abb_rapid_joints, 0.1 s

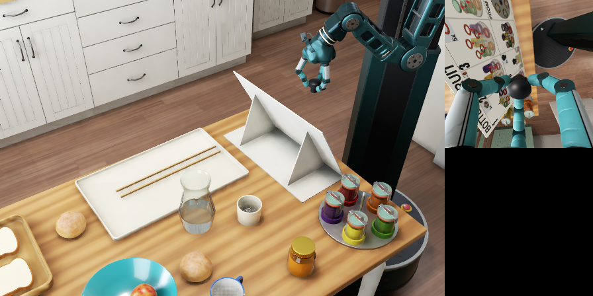R joints 74 2 129 -11 -92 -167, 151 -330 289, -1 0 -100, 2 100 0, 33, tips 0 -24 151, 22 13 151, -21 12 151. Torso joints 829. Base. Camera 1503 -529 1155, -76 -5 -65, -7 100 0
MoveAbsJ [73.9,2.4,128.7,-11.5,-92.4,-167.2], vmax, fine, tool0;
g_MoveTo 32.6;
Set_thumb [0.0,-23.9,151.3];
Set_index [21.9,12.6,151.2];
Set_middle [-21.4,12.3,151.5];
Set_torso [829.3];
Set_base [0.0,0.0,0.0];

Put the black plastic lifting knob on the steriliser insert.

MoveAbsJ [65.4,-1.1,128.4,-11.2,-88.7,-166.0], vmax, fine, tool0;
g_MoveTo 17.8;
Set_thumb [0.0,2.7,137.2];
Set_index [-11.9,-6.2,128.2];
Set_middle [13.7,-5.7,127.5];
